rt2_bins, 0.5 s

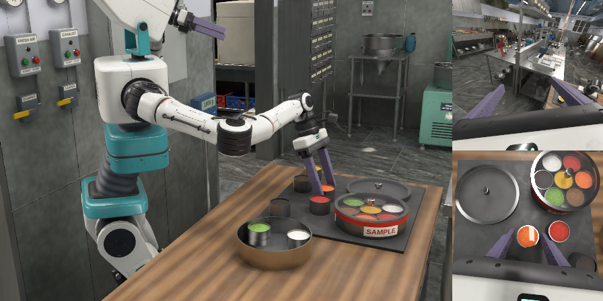R 544 -390 51, 21 -28 -94, -80 -60 0, 72. L 415 231 454, 87 -34 -35, -26 -93 27, 128. Base. Camera -122 -1672 637, 26 91 -31, 96 -28 -3

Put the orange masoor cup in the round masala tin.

0 128 128 128 128 128 128 154 128 128 128 128 128 128 0 128 128 128
